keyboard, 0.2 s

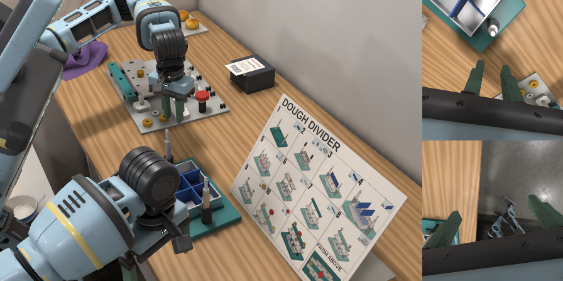R -97 731 593, 0 100 0, -65 0 -76, 110. L -106 800 1145, 1 100 -1, -86 1 50, 28. Base. Camera 1789, -1 61 79, 100 1 0

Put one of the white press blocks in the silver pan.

L> d1 f10 w35 q8
